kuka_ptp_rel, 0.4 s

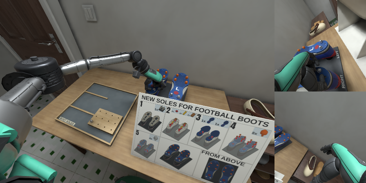R joints -2 128 37 88 117 -77 21, 481 -335 551, 0 0 -100, 100 0 0, 96, tips 15 -12 123, 21 106 124, 4 106 125, -13 107 122, -28 104 102. L joints 85 41 -89 81 108 -53 -44, 558 101 132, 0 0 -100, -28 96 0, 17, tips 18 -25 106, 17 -71 107, 7 -43 72, -10 -40 63, -22 -40 55. Torso joints 258. Base. Head 20 39. Camera 128 29 554, 66 27 -71, 34 -94 -4

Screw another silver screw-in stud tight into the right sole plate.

R: PTP_REL {A1 -0.15, A2 0.08, A3 0.02, A4 -0.13, A5 0.04, A6 0.05, A7 -0.06}
L: PTP_REL {A1 5.44, A2 4.37, A3 -8.47, A4 14.25, A5 -30.34, A6 9.60, A7 55.66}
L: GRIP(15.0)
L: SET_index({index_x -0.1, index_y 1.0, index_z 0.1})
L: SET_ring({ring_x 0.1, ring_y 0.0, ring_z 1.4})
L: SET_little({little_x 0.5, little_y 0.7, little_z 1.3})
